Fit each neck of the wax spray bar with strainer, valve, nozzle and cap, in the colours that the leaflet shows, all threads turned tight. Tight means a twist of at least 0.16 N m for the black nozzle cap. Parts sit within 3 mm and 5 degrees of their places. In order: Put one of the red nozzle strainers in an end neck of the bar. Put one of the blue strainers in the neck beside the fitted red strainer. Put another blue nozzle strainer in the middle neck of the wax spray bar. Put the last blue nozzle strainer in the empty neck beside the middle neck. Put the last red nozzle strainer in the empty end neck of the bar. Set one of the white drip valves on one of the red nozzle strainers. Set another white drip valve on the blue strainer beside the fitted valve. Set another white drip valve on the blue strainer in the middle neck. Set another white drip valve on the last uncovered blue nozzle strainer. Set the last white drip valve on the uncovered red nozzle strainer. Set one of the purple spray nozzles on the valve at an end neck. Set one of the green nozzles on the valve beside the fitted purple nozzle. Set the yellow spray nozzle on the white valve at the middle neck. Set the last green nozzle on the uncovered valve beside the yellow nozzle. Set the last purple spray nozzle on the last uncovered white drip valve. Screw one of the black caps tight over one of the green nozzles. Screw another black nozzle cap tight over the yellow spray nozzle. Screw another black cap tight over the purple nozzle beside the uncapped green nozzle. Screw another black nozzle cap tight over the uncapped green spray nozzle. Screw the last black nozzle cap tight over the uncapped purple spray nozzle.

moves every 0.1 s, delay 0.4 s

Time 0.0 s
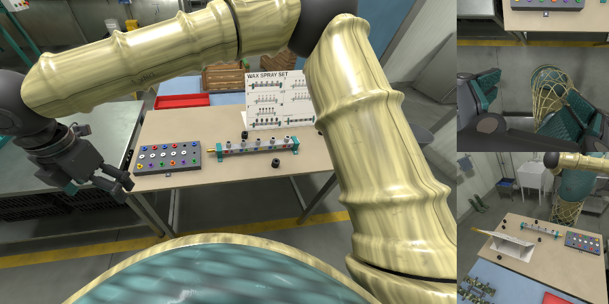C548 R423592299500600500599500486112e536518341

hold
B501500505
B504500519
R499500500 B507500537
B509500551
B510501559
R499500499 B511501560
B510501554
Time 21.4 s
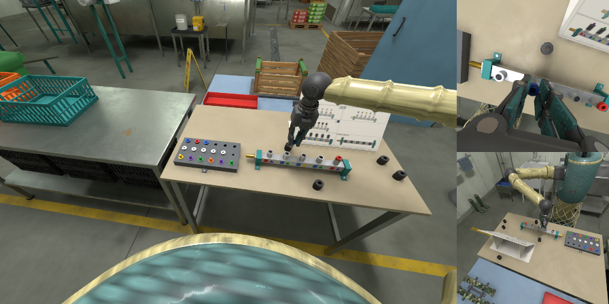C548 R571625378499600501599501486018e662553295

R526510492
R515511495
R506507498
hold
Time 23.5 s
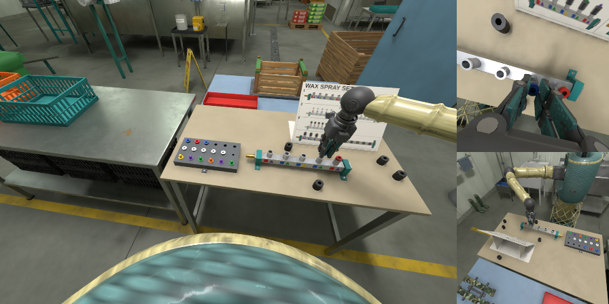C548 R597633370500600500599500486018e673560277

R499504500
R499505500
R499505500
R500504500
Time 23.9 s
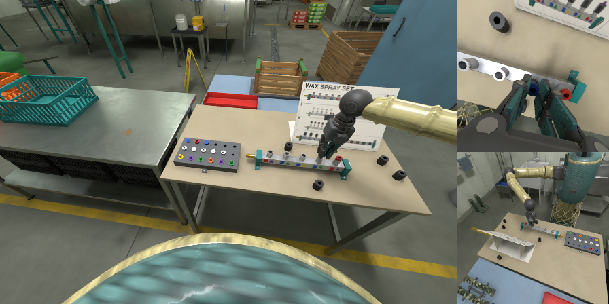C548 R597635370500600500599500486018e673561277

R500504500
R499505500
R499504500
R499500500
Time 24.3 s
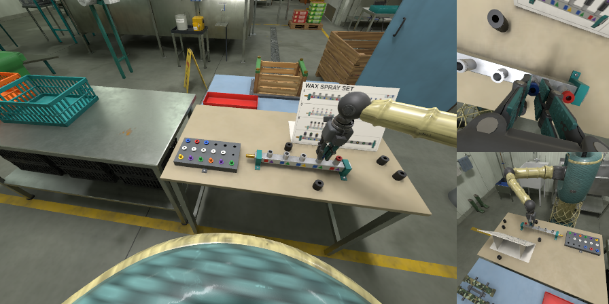C548 R597638370500600500599500486018e673561277

hold
hold
hold
hold
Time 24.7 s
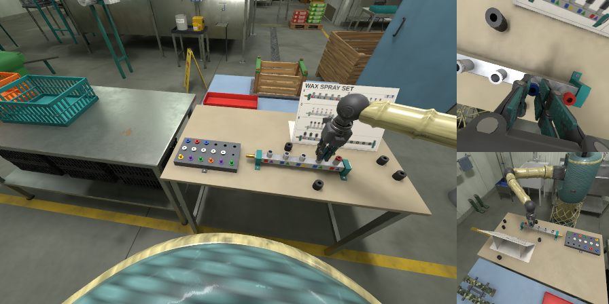C548 R597639371500600500599500486018e673561277

hold
R500500499500500500516
hold
hold
R499499500
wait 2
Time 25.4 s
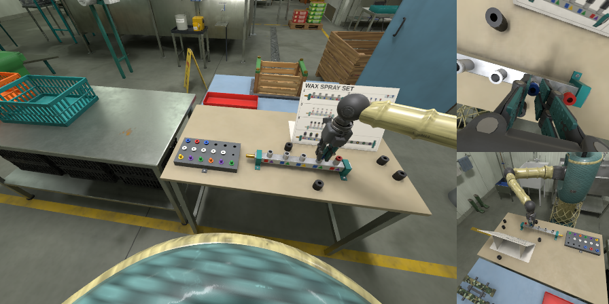C548 R597639370500600500599500486035e673562277

hold
R499495500
R496490501
R480489505
R461491510
R450495514
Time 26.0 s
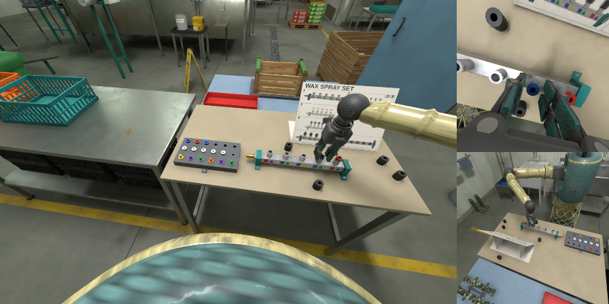C548 R597638370500600500599500486034e673561277

R448498514e477496541
R448499513
R448500513
R448501513
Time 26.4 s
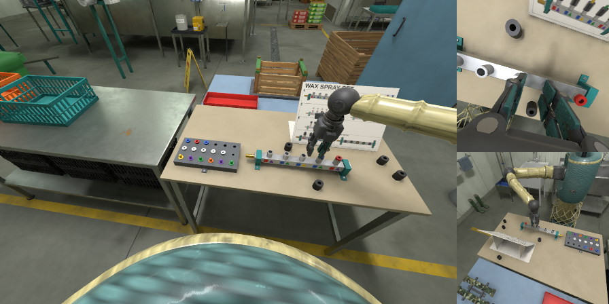C548 R583634374500600500599500486034e667557288

R448502513
R448502513e466499538
R448501513e464501537
R448502514e463500535
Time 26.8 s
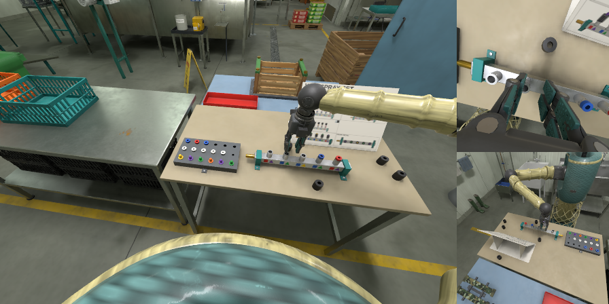C548 R559635380500600500599500486034e654555307

R448503514e461500534
R448503513e460501532
R448503513e459503530
R448503513
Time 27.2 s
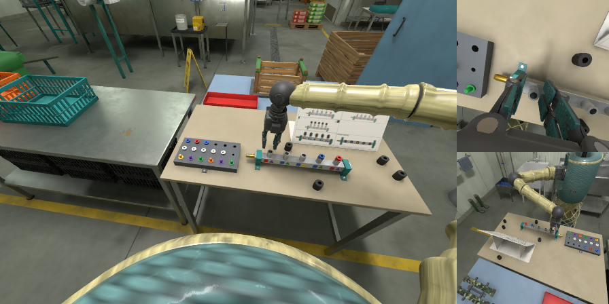C548 R536635385500600500599500486035e638554323

R449504513
R449505513
R449505514
R449506514
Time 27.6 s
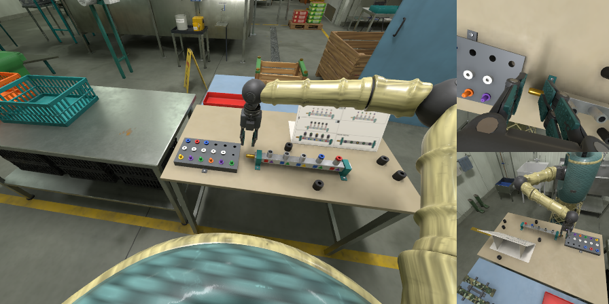C548 R513637391500600500599500486034e619555337

R449507513
R451508512
R455509512e458512513
R467509509
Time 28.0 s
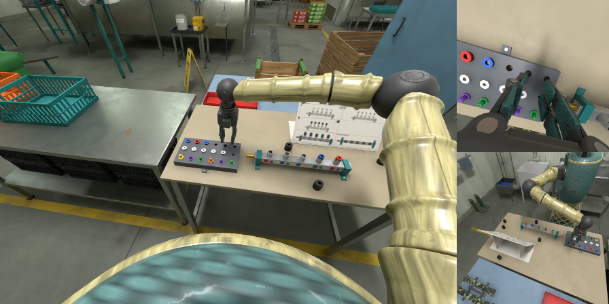C548 R490640397500600500599500486035e598557347

R480509506
R491505503
hold
hold
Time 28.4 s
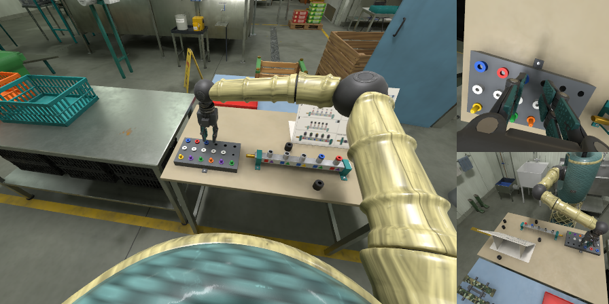C548 R471643401500600500599500486034e579561353

hold
hold
hold
R501500500
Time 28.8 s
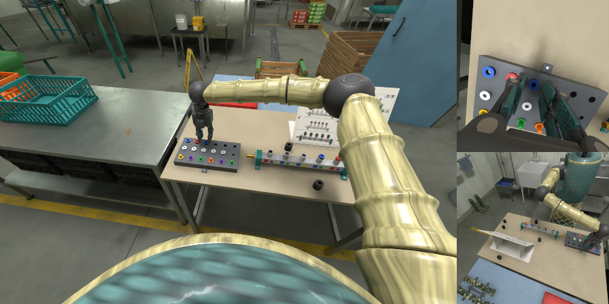C548 R468645402500600500599500486034e577562353

hold
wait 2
R500507500
R500513500
R500515500
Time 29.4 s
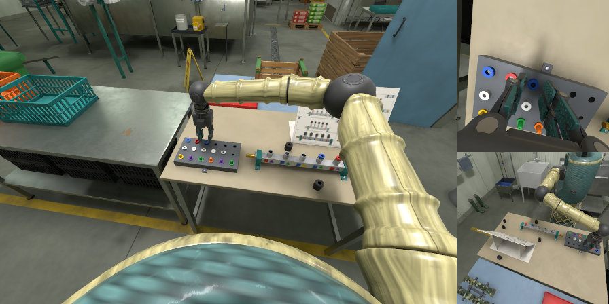C548 R468645402500600500599501486034e577562353

R500512500
R500507499
hold
hold
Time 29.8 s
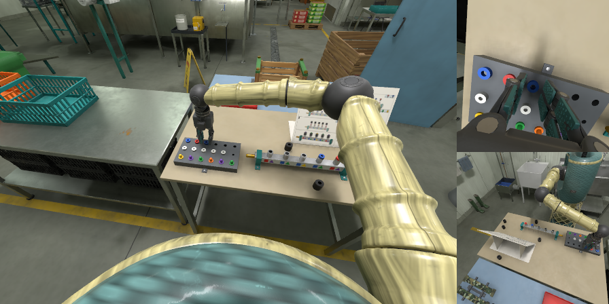C548 R468649402500600500599500486034e577564354

R500500500500500500476
hold
hold
hold
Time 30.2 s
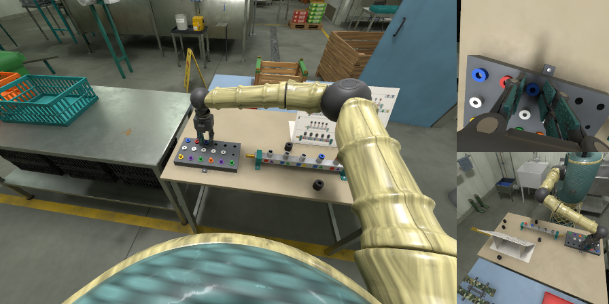C548 R468651402500600500599501486035e577565354

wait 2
R500495500
R500488500
R499481499
R502477499
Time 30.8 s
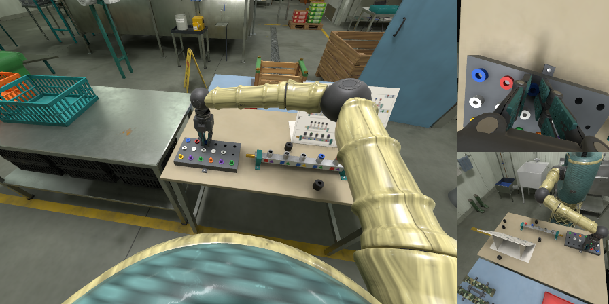C548 R468651402500600500599501486018e577565354

R519477495
R537479489
R546482487499499500500
R548486486
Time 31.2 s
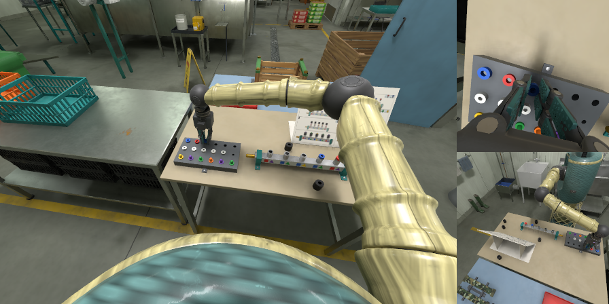C548 R468645402500600500599501486018e578561353

R548490486
R548490486e547496480
R549491486
R550492486
